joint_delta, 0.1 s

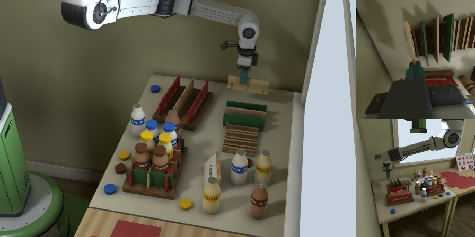R joints -59 74 96 61 -78 -77 8, 863 232 949, 0 0 -100, -21 -98 0, 5. Torso joints 563. Base. Camera 627 -1355 2029, -1 78 -63, 100 1 0

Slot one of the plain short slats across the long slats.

R444501505574503489493495 B500500500
